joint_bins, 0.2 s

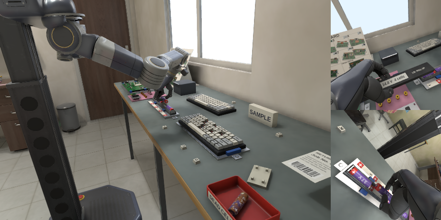R joints 13 63 -71 62 88 -105 -137, 455 -28 55, 13 26 -96, -99 0 -13, 6, tips 18 32 107, 18 60 109, 7 45 62, -10 43 56, -22 42 51. L joints 103 75 -104 116 85 -33 14, 425 291 131, 16 -42 -89, -99 0 -17, 26, tips 16 -26 125, 24 -66 125, 6 -67 125, -10 -43 56, -22 -42 51. Torso joints 566. Base. Camera 131 -990 363, 30 89 -34, 93 -35 -8

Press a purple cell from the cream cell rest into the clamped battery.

129 125 127 126 126 132 128 0 128 128 128 128 128 128 128 128 128 128 128 128 128 128 128 128 128 128 128 128 128 128 29 128 128 128 128 128 128 128 128 128 128 128 128 128 128 128 128 128 128 128
